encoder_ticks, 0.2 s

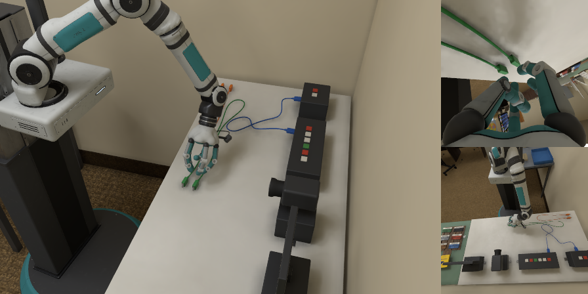R joints -30 53 100 143 -55 -28, 511 118 62, -2 -59 -81, -3 -81 59, 39, tips 0 28 100, 20 -6 146, 20 28 147, -12 16 147, -20 -6 146. Torso joints 757. Base. Camera 950 -763 1012, -28 70 -66, 93 37 0
1708,2645,3186,3670,1426,1725,39,0,28,100,20,-6,146,20,28,147,-12,16,147,-20,-6,146,757,0,0,2048

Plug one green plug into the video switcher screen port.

1709,2645,3187,3669,1427,1725,40,0,28,100,20,-5,146,20,28,146,-12,17,147,-20,-6,147,757,0,0,2048
